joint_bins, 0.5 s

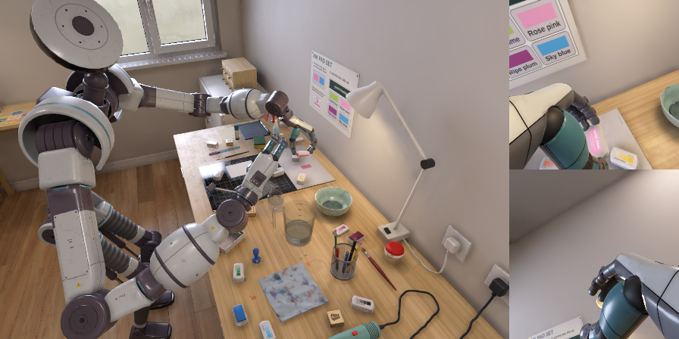R joints 30 46 -3 120 -15 15 115, 662 -222 409, 42 91 -2, 56 -24 79, 51, tips 22 22 154, 34 94 154, 9 94 155. L joints 81 36 -53 89 44 -74 58, 869 154 150, -5 -26 -97, -98 -19 10, 58, tips 21 -18 153, 34 -96 155, 9 -97 154. Torso joints 454. Base. Camera 527 -1075 935, 8 82 -57, 99 -13 -5

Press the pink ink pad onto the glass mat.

128 128 128 128 128 128 128 110 128 128 128 128 128 128 128 128 128 124 120 152 143 177 115 155 93 129 128 128 128 128 128 128 128 128 128 128 128 128
